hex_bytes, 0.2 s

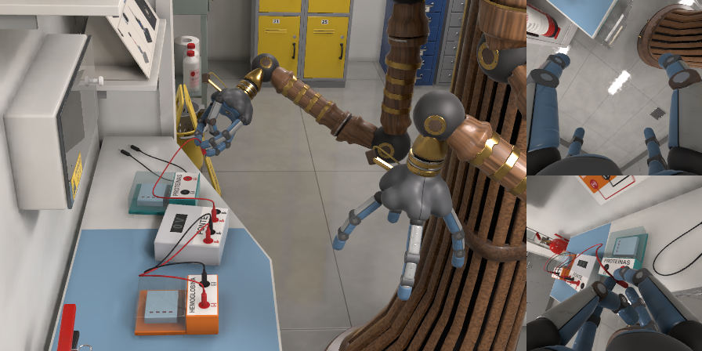R -132 981 1791, -59 54 -60, 37 84 39, 0, tips 0 34 121, 12 -1 179, 0 45 178, -9 -1 178. L 275 809 1086, -10 99 3, 6 -2 100, 195, tips 0 110 179, 110 0 179, 0 -110 179, -110 0 179. Base. Camera 1127, 2 52 86, 100 -3 0

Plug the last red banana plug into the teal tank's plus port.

7D386A81D800800800FFF800800800800800800800800800800800800800800800800800800000800800800800800800800800800800800800800800800
